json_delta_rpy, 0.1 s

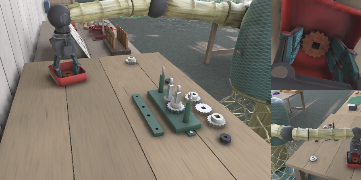R 982 90 24, 0 0 -100, -85 -53 0, 63. Base. Camera 742 909 418, -6 -86 -50, -100 4 4

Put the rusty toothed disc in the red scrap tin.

{"arm": {"grip": 0.60}}
